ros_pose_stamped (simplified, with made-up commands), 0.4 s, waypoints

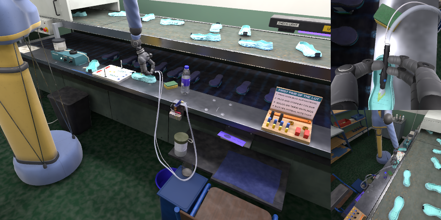R 209 -932 833, -3 -41 -91, -87 45 -17, 6, tips 0 -16 158, 15 13 159, -15 12 160. Base. Camera -1419 -1101 1562, 83 3 -55, 4 -100 1
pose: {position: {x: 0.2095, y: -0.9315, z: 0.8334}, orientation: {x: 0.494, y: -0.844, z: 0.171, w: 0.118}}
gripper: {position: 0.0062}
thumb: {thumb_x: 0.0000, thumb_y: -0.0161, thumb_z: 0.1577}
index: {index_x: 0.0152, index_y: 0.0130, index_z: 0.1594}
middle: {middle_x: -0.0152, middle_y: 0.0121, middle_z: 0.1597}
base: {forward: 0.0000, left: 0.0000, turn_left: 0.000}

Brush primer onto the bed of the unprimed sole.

pose: {position: {x: 0.2098, y: -0.9317, z: 0.8317}, orientation: {x: 0.494, y: -0.845, z: 0.164, w: 0.123}}
gripper: {position: 0.0000}
thumb: {thumb_x: 0.0000, thumb_y: 0.0009, thumb_z: 0.1465}
index: {index_x: 0.0152, index_y: -0.0011, index_z: 0.1514}
middle: {middle_x: -0.0152, middle_y: -0.0030, middle_z: 0.1509}
base: {forward: 0.0001, left: 0.0002, turn_left: 0.000}
